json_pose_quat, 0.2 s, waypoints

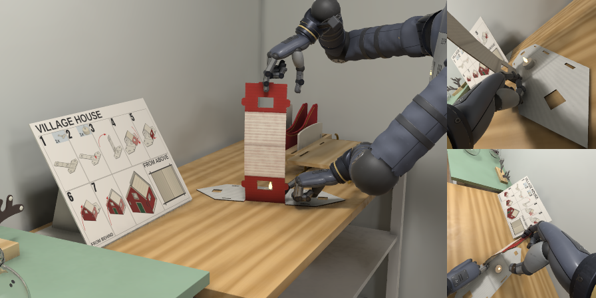R 471 -123 307, 7 0 -100, 93 36 6, 46, tips 15 5 125, 15 88 125, 6 43 75, -10 40 66, -21 39 59. L 414 -115 -9, 29 -6 -95, -94 19 -30, 0, tips 33 -78 95, 29 -110 121, 5 -40 64, -10 -38 59, -22 -37 55. Base. Camera 481 1485 520, 8 -97 -23, -100 -9 0
{"right": {"position": [0.471, -0.123, 0.307], "rotation": [0.029, 0.567, 0.823, 0.018], "gripper": 0.046, "thumb": [0.015, 0.005, 0.125], "index": [0.015, 0.088, 0.125], "middle": [0.006, 0.043, 0.075], "ring": [-0.010, 0.040, 0.066], "little": [-0.021, 0.039, 0.059]}, "left": {"position": [0.414, -0.115, -0.009], "rotation": [0.094, -0.626, 0.766, -0.117], "gripper": 0.000, "thumb": [0.033, -0.078, 0.095], "index": [0.029, -0.110, 0.121], "middle": [0.005, -0.040, 0.064], "ring": [-0.010, -0.038, 0.059], "little": [-0.022, -0.037, 0.055]}, "base": [0.000, 0.000, 0.000]}

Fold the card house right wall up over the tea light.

{"right": {"position": [0.466, -0.168, 0.306], "rotation": [0.011, 0.582, 0.813, 0.002], "little": [-0.022, 0.039, 0.059]}, "left": {"position": [0.411, -0.112, -0.019], "rotation": [0.087, -0.626, 0.769, -0.098], "index": [0.027, -0.091, 0.125]}}
